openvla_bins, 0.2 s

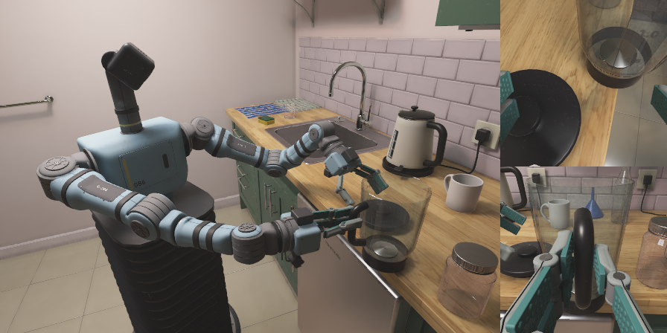R 215 116 630, 95 -14 29, 32 38 -87, 18. L 319 84 794, 45 82 -36, -85 26 -47, 116. Camera 545, -7 -90 -43

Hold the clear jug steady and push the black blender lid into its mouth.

128 128 128 128 128 128 0 135 119 144 138 97 122 171
